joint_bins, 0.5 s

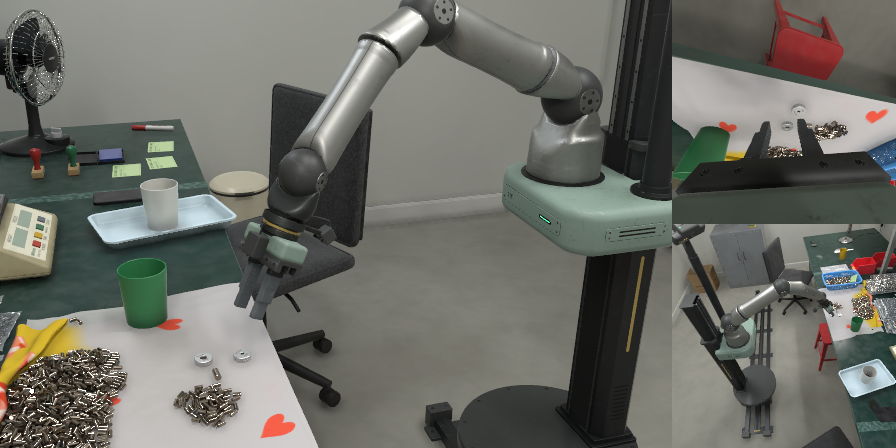R joints -8 58 19 77 -37 22 24, 729 243 70, 44 17 -88, -36 93 0, 38. Torso joints 507. Base. Camera 885 1295 638, -25 -89 -38, -96 27 0

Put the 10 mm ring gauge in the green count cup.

117 139 126 111 129 134 130 87 128 128 128 128
